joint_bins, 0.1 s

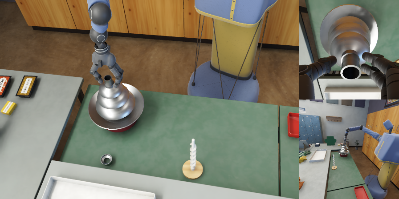R joints 118 40 -118 93 -70 15 37, 880 -291 320, 17 7 -98, -27 96 2, 58, tips 0 -41 176, 15 40 178, -15 39 178. Torso joints 654. Base. Camera 1595 496 1560, -46 -36 -81, -50 86 -10

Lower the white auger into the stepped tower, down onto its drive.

133 126 127 127 126 132 128 98 128 128 128 128 128 128 128 128 128 128 128 128 128
